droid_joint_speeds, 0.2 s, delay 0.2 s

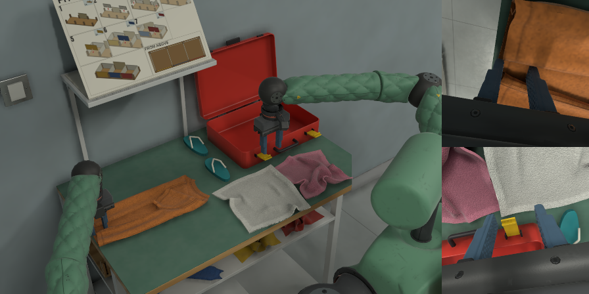R joints 102 41 -88 109 -79 95 -112, 720 -115 945, 0 0 -100, -1 100 0, 50. L joints 87 59 -83 90 88 -94 32, 834 465 815, -1 0 -100, 1 -100 0, 31. Torso joints 463. Camera -407 791 1978, 69 -43 -58, -55 -83 -3

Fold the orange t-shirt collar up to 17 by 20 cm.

[0.00, 0.00, 0.00, 0.00, 0.00, 0.00, 0.00, 0.55, -0.01, 0.00, 0.02, 0.01, 0.02, 0.01, 0.01, 0.77, 0.000]
